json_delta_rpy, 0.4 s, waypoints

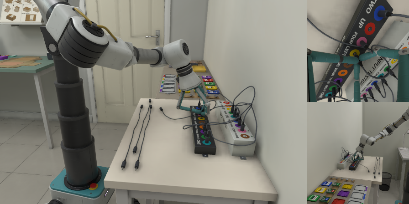R 608 4 33, 41 6 -91, 90 14 41, 5, tips 0 -5 163, 9 4 168, -11 3 168. Base. Camera 611 -817 426, -24 90 -38, 97 25 0

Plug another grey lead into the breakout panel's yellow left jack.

{"arm": {"position": {"x": -8.0, "y": -1.0, "z": -7.3}, "rotation": {"roll": -1.9, "pitch": 10.1, "yaw": -0.2}, "grip": 0.00, "thumb": {"thumb_x": 0.0, "thumb_y": 2.6, "thumb_z": -1.0}, "index": {"index_x": -13.4, "index_y": -6.5, "index_z": -8.4}, "middle": {"middle_x": 14.3, "middle_y": -5.1, "middle_z": -8.3}}, "base": {"forward": -0.1, "left": 0.0, "turn_left": 0.0}}
